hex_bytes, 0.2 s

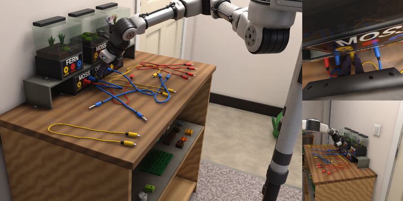R -178 480 1207, -45 87 21, 42 -1 91, 12. Camera 525, 2 44 90, 100 -5 0

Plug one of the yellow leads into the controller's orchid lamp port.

8047FF802800800800C69
